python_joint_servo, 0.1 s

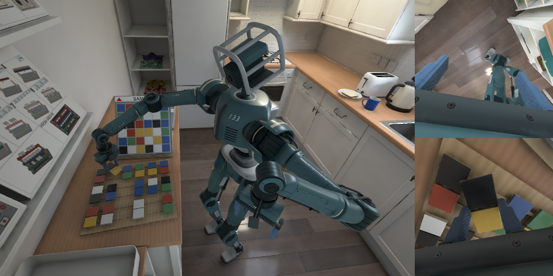R joints 84 26 -107 42 -78 74 79, 616 -288 61, -1 0 -100, -90 -44 1, 46. L joints 124 97 -96 128 -75 114 -125, 271 401 295, 0 0 -100, 34 -94 0, 110. Torso joints 472. Base. Camera 575 602 876, -41 -67 -62, -87 49 4
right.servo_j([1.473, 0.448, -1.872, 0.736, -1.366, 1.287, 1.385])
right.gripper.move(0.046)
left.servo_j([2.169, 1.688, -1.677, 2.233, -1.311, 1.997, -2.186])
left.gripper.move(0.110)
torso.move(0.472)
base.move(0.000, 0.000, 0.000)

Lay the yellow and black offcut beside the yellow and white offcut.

right.servo_j([1.472, 0.446, -1.870, 0.729, -1.366, 1.288, 1.367])
right.gripper.move(0.036)
